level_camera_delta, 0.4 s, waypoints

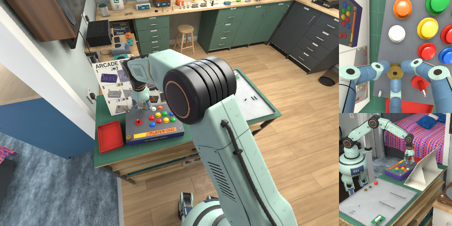R -138 570 427, -1 100 0, -11 0 -99, 20, tips 0 -18 145, 16 9 146, -15 9 146. Base. Camera 673, 0 83 56, 100 0 0

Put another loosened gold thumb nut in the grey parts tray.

R615499500499578499485t500509496i486493493m515492492 B500500500
